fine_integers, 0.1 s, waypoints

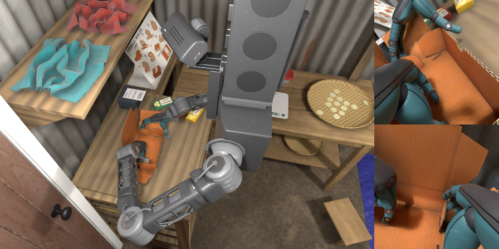R 400 -113 57, 16 39 -91, 98 -12 12, 96, tips 16 -29 113, 22 127 111, 4 117 119, -12 118 115. L 430 14 27, 1 0 -100, -3 100 0, 22, tips 15 -21 124, 15 -72 125, 7 -44 74, -10 -40 66. Base. Camera 65 652 1216, 12 -59 -80, -98 -19 -2
39978,-11287,5730,-21480,-19504,-5809,9600,1648,-2927,11299,2238,12699,11147,422,11721,11861,-1223,11763,11530,43002,1368,2741,-496,31349,-54,2174,1511,-2129,12434,1516,-7216,12524,655,-4390,7422,-991,-4045,6614,0,0,0

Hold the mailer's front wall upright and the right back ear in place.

40360,-11575,5629,-21367,-19419,-5424,9600,1539,-3584,10685,2109,10984,12201,381,10828,12412,-1220,10861,12066,42621,1492,1373,-448,31349,-71,2829,1214,-1938,12452,1416,-8316,12624,652,-4397,7420,-992,-4059,6656,-1,1,1
